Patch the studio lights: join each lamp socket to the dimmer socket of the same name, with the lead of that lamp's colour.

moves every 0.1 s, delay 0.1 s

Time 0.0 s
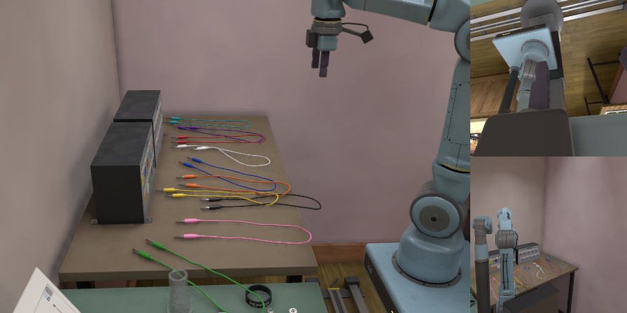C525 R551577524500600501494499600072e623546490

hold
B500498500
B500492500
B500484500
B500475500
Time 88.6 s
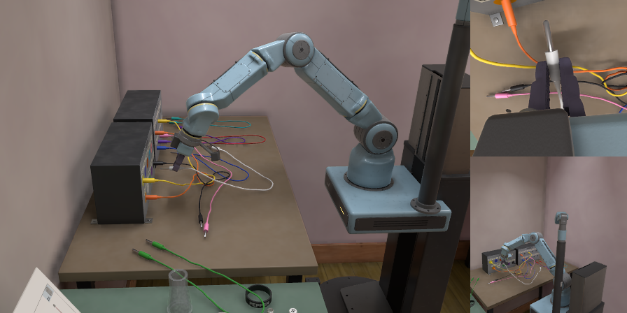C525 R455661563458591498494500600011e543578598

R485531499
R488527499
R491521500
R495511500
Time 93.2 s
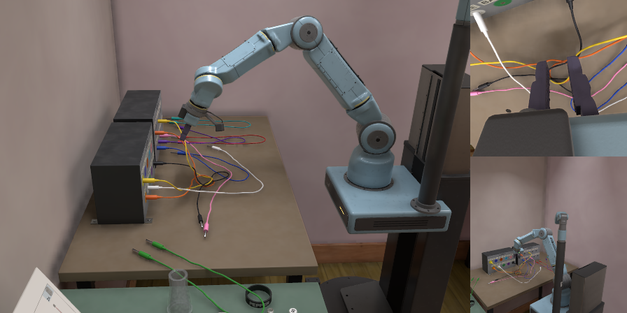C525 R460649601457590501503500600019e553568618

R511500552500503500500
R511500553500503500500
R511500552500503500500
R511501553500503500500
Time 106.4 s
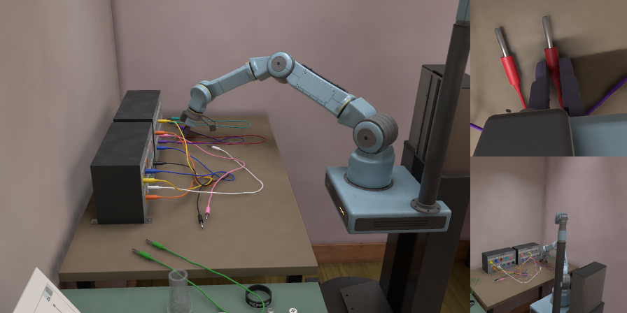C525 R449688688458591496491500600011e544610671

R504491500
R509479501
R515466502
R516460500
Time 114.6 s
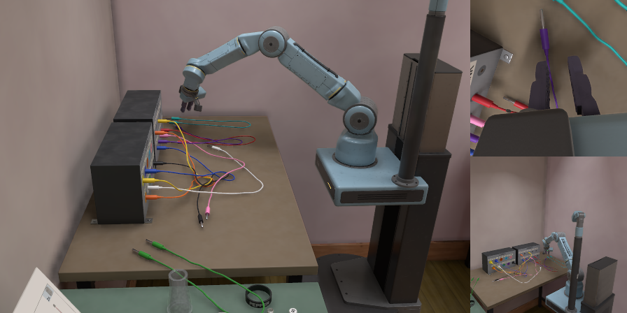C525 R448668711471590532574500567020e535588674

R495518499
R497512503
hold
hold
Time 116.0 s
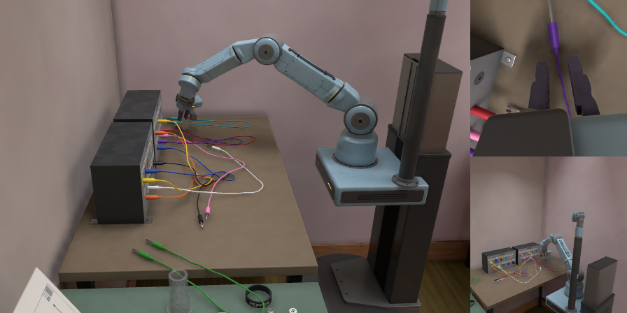C525 R445676708473591533577500564020e530594672

R491526509
R493522507
R496515506500500500480
R499508504
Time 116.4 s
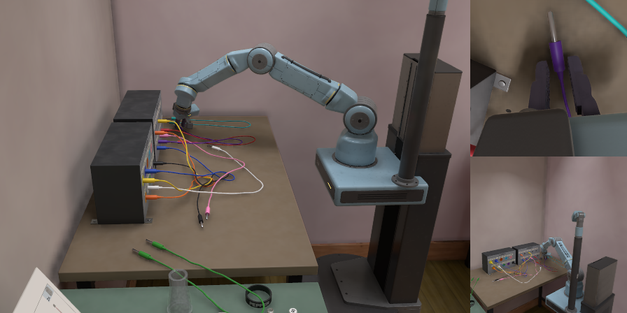C525 R441686712474591533578500563020e526603675

R501503503
R502500501
hold
hold
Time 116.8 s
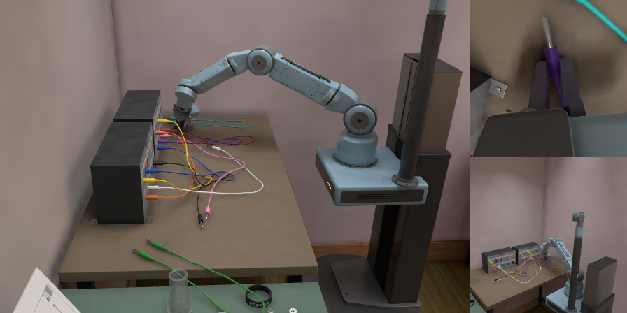C525 R442687713474591533578500563011e525605676

hold
R503490496
R506478492
R510465488
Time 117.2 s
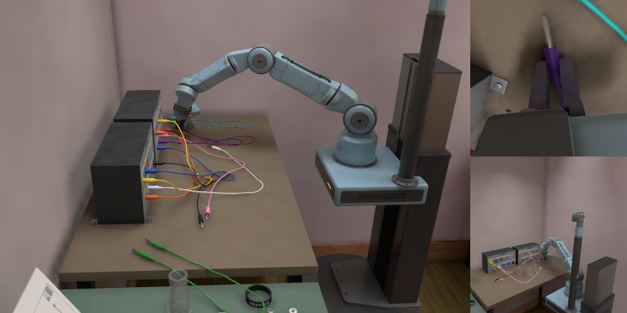C525 R443683711474591533578500563011e527600675

R512458486
R514453483
R514452482
R514453479
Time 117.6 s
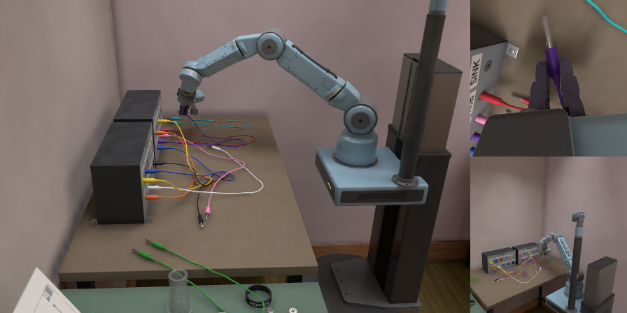C525 R449663704474591533578500563011e535586669

R513457475500499500500
R511469466500495500500
R508483458500490500500
R505493451500487499500
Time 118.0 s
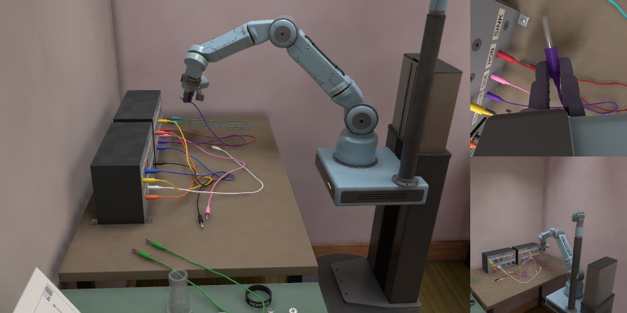C525 R453650692472591532575500567011e542577664

R504498447500486499500e510490486
R504500446500486500500
R504500446499486500500
R504500445499486499500
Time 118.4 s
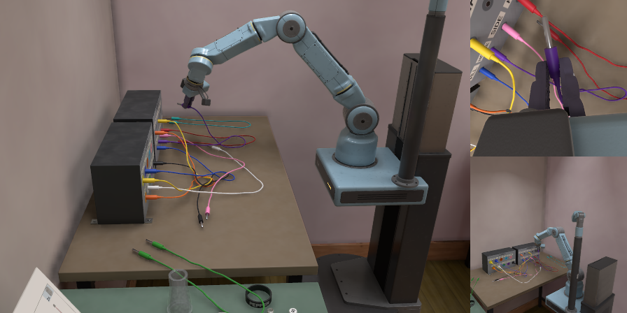C525 R455649666466591524557500582011e548571655

R504500446500486499500
R504500445500486500500
R504500445500486500500
R504500445499486499500
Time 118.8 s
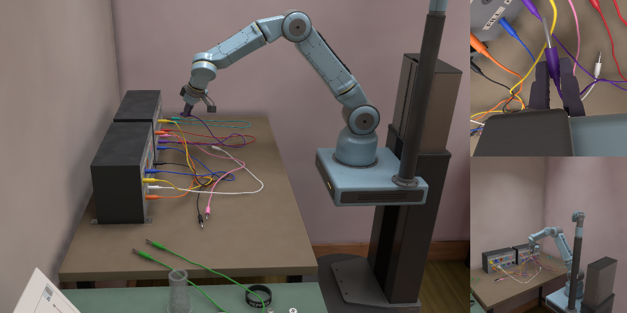C525 R456649642462591516538499592011e549569647

R504500446499486499500
R505500446500486500500
R505500445500486500500
R504500446500487500500e496505486
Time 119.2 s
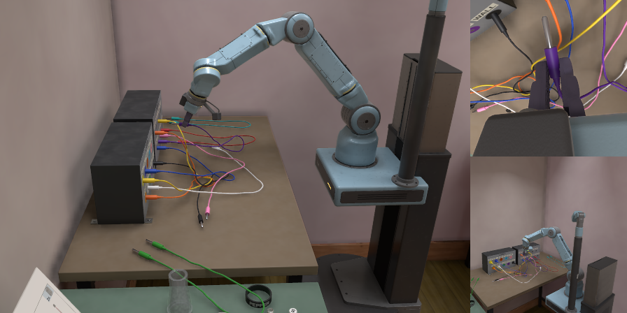C525 R458649618460591508518499598011e549570640

R504501445499486500500
R503503449499486500500
R501506455500487500500
R495517468500491499500
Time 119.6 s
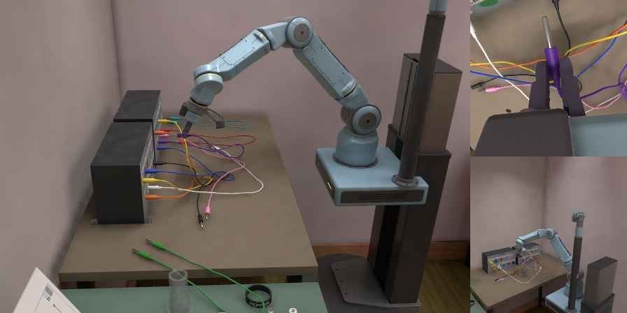C525 R459650599460591500500500600011e547572635

R490527481
R487533493
R486533498
R485532500
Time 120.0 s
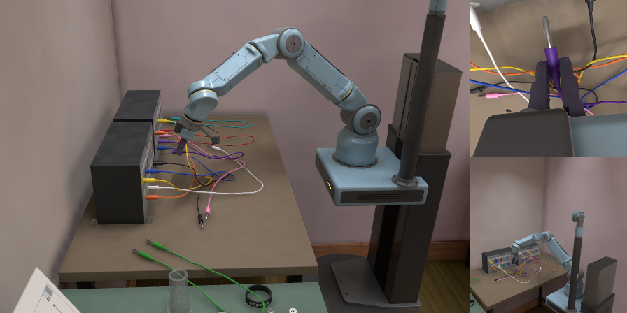C525 R455662591461592498495500600011e540580630

R486531499
R489527499
R492521499
R495511500
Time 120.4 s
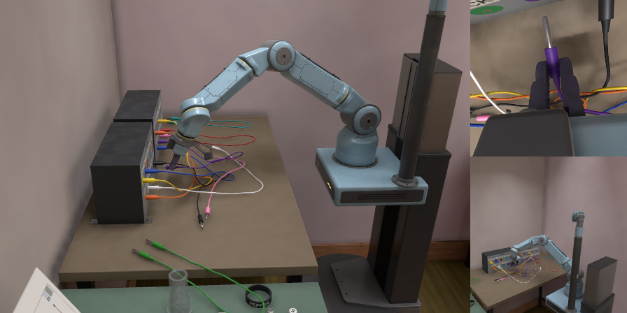C525 R449674591461592498495500600011e534590628

hold
hold
hold
R499500500
R495500499500501501500
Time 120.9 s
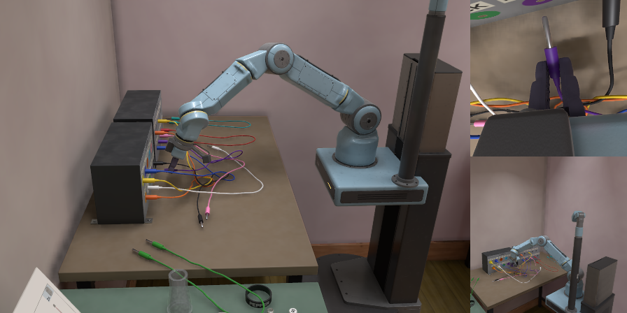C525 R448676591460592498495500600011e532592627

R492501499500502501500
R490501499
R489500499
R488500499
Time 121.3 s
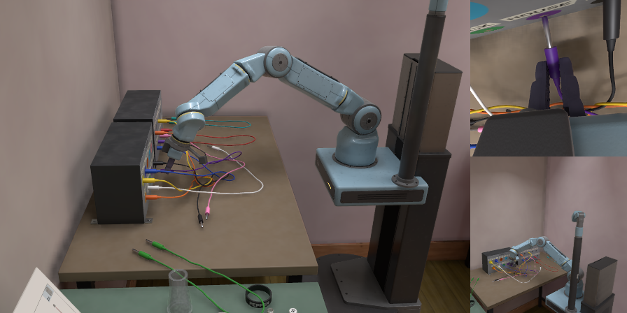C525 R445676591459591499496500600011e531594626

R486500499
R484500499
R482500499
R483500499
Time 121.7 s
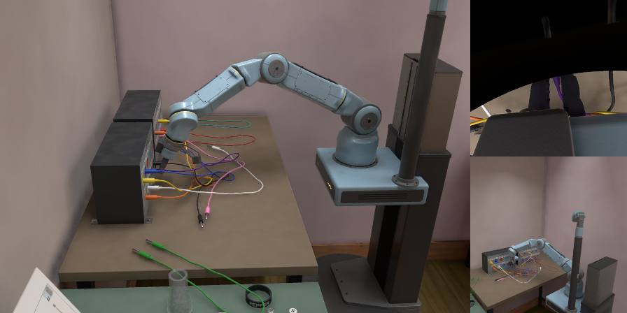C525 R440676590461592499497500600011e528599625

R480500499
hold
hold
R495500499
